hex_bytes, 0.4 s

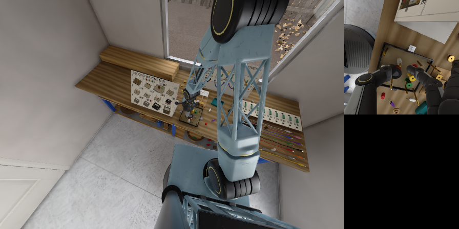R 123 825 496, 1 100 9, 8 -9 99, 25, tips 0 -25 176, 30 124 158, 0 23 178, -30 124 158. Base. Camera 1663, 0 87 49, 100 0 0

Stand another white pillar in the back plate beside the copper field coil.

644B1E6E782A7E68A2D3580080080080080C7F580080080080080F7FA800800800
